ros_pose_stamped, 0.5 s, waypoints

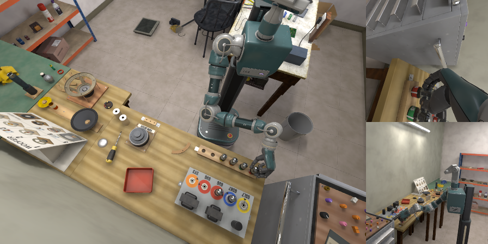R 561 92 62, 42 -49 -76, 76 65 0, 23, tips 15 27 124, 24 65 126, 6 64 126, -10 41 57, -22 41 51. Base. Camera 765 -242 891, -43 -7 -90, -18 98 1
pose: {position: {x: 0.5610, y: 0.0923, z: 0.0619}, orientation: {x: 0.390, y: 0.853, z: -0.144, w: 0.315}}
gripper: {position: 0.0229}
thumb: {thumb_x: 0.0146, thumb_y: 0.0266, thumb_z: 0.1245}
index: {index_x: 0.0240, index_y: 0.0652, index_z: 0.1258}
middle: {middle_x: 0.0062, middle_y: 0.0638, middle_z: 0.1257}
ring: {ring_x: -0.0098, ring_y: 0.0413, ring_z: 0.0569}
little: {little_x: -0.0217, little_y: 0.0410, little_z: 0.0514}
base: {forward: 0.0000, left: 0.0000, turn_left: 0.000}

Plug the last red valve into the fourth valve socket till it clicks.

pose: {position: {x: 0.5614, y: 0.0904, z: 0.0910}, orientation: {x: 0.317, y: 0.883, z: -0.118, w: 0.324}}
gripper: {position: 0.0079}
thumb: {thumb_x: 0.0165, thumb_y: 0.0401, thumb_z: 0.1206}
index: {index_x: 0.0229, index_y: 0.0580, index_z: 0.1237}
middle: {middle_x: 0.0059, middle_y: 0.0572, middle_z: 0.1234}
ring: {ring_x: -0.0098, ring_y: 0.0419, ring_z: 0.0564}
little: {little_x: -0.0213, little_y: 0.0411, little_z: 0.0512}
base: {forward: 0.0001, left: 0.0000, turn_left: 0.000}
